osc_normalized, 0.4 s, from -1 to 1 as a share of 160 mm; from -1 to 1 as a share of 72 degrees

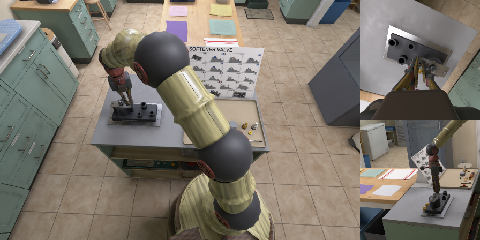R 648 249 136, -1 0 -100, -4 100 0, 8. Camera 44 173 861, 49 -17 -86, -32 -95 0

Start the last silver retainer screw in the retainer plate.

[0.004, 0.003, -0.022, 0.000, 0.000, 0.000, 0.90]
